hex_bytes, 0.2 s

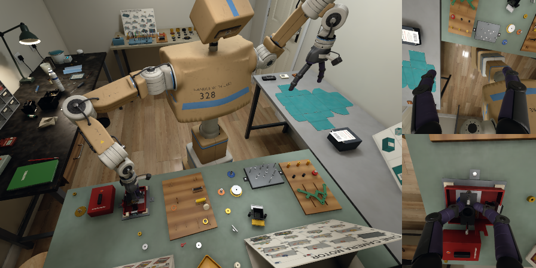R -304 831 426, 0 100 1, 20 1 -98, 16, tips 0 -17 146, 0 16 147. L 423 410 689, 0 100 0, -92 0 -40, 126, tips 0 75 146, 0 -74 147. Base. Camera 888, -1 71 70, 100 1 0

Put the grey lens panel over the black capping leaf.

7FF800859800800800FC8800800800800800800800800800800800800000800800800800800800800800800
